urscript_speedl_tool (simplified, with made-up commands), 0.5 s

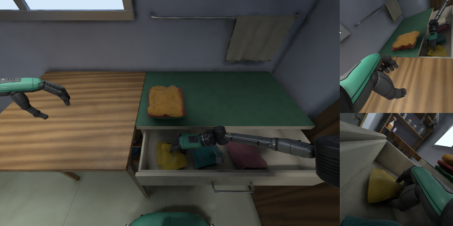R 34 620 288, -46 89 -1, -89 -46 -1, 26, tips 15 18 124, 15 76 126, 7 43 74, -10 40 66, -21 39 60. L -376 325 304, 26 97 0, -73 20 -65, 60, tips 15 -9 125, 21 -84 125, 4 -84 125, -13 -84 121, -28 -87 109. Base. Head 0 41. Camera 1286, 0 75 66, 100 0 0

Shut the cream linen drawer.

right: speedl(in_tool([-0.002, -0.006, -0.017, -0.07, 0.00, 0.00]), a=5)
right: rq_move(159)
right: set_thumb([0.000, -0.014, 0.000])
right: set_index([-0.001, 0.012, 0.000])
right: set_middle([0.000, 0.000, 0.000])
right: set_ring([0.000, 0.000, 0.000])
right: set_little([0.000, 0.000, 0.000])
left: speedl(in_tool([0.000, 0.000, 0.000, 0.00, 0.00, 0.00]), a=5)
left: rq_move(96)
left: set_thumb([0.000, 0.000, 0.000])
left: set_index([0.000, 0.000, 0.000])
left: set_middle([0.000, 0.000, 0.000])
left: set_ring([0.000, 0.000, 0.000])
left: set_little([0.000, 0.000, 0.000])
set_base([0.000, 0.000, 0.000])
set_head([0.00, 0.00])
